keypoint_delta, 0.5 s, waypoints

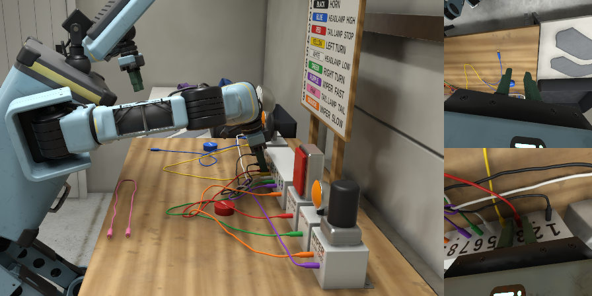R 139 470 1338, 32 95 4, -7 -1 100, 19. L -303 305 1721, 26 96 -7, 26 0 97, 26. Base. Camera 519, 1 30 96, 100 -3 0

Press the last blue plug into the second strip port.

R479421460502500499493500512 L526532495506499446456500479 B500500500
